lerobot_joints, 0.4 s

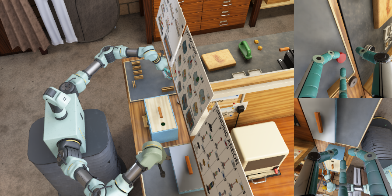R joints 130 56 -101 84 -97 120 14, 484 -321 228, 13 34 -93, -93 36 0, 30, tips 0 -23 146, 20 12 146, -20 12 147. L joints 90 49 -77 78 -129 81 16, 696 348 50, 58 -9 -81, 81 20 56, 57, tips 0 45 146, 15 -9 146, -40 -23 147. Torso joints 234. Base. Camera 414 -936 1527, 5 60 -80, 98 -16 -7
{"right_j1.pos": 130.4, "right_j2.pos": 55.7, "right_j3.pos": -100.9, "right_j4.pos": 83.6, "right_j5.pos": -97.4, "right_j6.pos": 120.4, "right_j7.pos": 13.9, "right_grip.pos": 21, "right_thumb_x.pos": 0.0, "right_thumb_y.pos": -23.0, "right_thumb_z.pos": 146.1, "right_index_x.pos": 20.2, "right_index_y.pos": 11.9, "right_index_z.pos": 146.5, "right_middle_x.pos": -20.1, "right_middle_y.pos": 11.6, "right_middle_z.pos": 146.8, "left_j1.pos": 89.5, "left_j2.pos": 49.1, "left_j3.pos": -76.6, "left_j4.pos": 78.3, "left_j5.pos": -128.8, "left_j6.pos": 81.2, "left_j7.pos": 16.3, "left_grip.pos": 40, "left_thumb_x.pos": 0.0, "left_thumb_y.pos": 44.8, "left_thumb_z.pos": 146.4, "left_index_x.pos": 15.4, "left_index_y.pos": -9.1, "left_index_z.pos": 146.3, "left_middle_x.pos": -40.5, "left_middle_y.pos": -23.1, "left_middle_z.pos": 146.7, "t1.pos": 233.8, "forward.pos": 0.0, "left.pos": 0.0, "turn_left.pos": 0.0}

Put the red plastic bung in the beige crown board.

{"right_j1.pos": 130.4, "right_j2.pos": 55.6, "right_j3.pos": -100.8, "right_j4.pos": 83.6, "right_j5.pos": -97.4, "right_j6.pos": 120.3, "right_j7.pos": 14.1, "right_grip.pos": 21, "right_thumb_x.pos": 0.0, "right_thumb_y.pos": -22.4, "right_thumb_z.pos": 146.2, "right_index_x.pos": 19.7, "right_index_y.pos": 12.0, "right_index_z.pos": 146.5, "right_middle_x.pos": -19.6, "right_middle_y.pos": 11.6, "right_middle_z.pos": 146.2, "left_j1.pos": 88.9, "left_j2.pos": 48.8, "left_j3.pos": -76.5, "left_j4.pos": 77.5, "left_j5.pos": -128.7, "left_j6.pos": 80.4, "left_j7.pos": 16.0, "left_grip.pos": 40, "left_thumb_x.pos": 0.0, "left_thumb_y.pos": 44.9, "left_thumb_z.pos": 146.4, "left_index_x.pos": 15.6, "left_index_y.pos": -9.0, "left_index_z.pos": 146.3, "left_middle_x.pos": -40.8, "left_middle_y.pos": -23.2, "left_middle_z.pos": 146.7, "t1.pos": 233.8, "forward.pos": 0.0, "left.pos": 0.0, "turn_left.pos": 0.0}
